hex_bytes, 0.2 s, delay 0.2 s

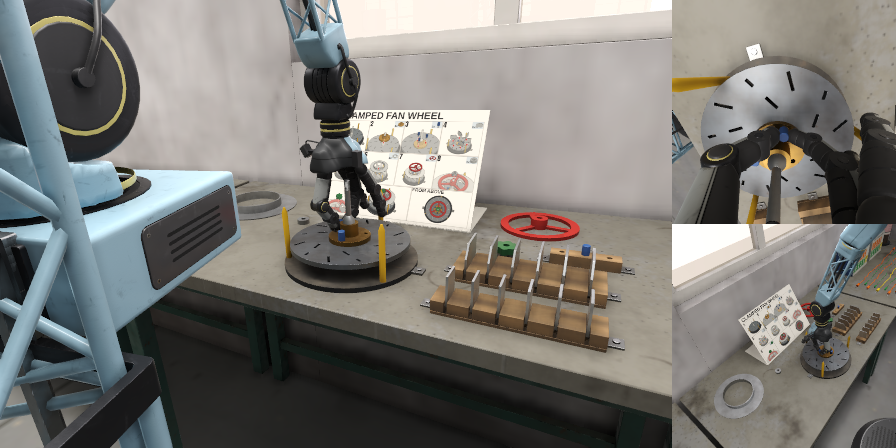R -9 315 873, 0 100 1, 73 -1 69, 8, tips 0 -17 175, 30 106 172, 0 15 177, -30 98 176. Base. Camera 400, -2 35 94, 100 6 0

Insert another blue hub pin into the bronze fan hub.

800800800800800800ED38007F480280080080080080E801800800800800800800
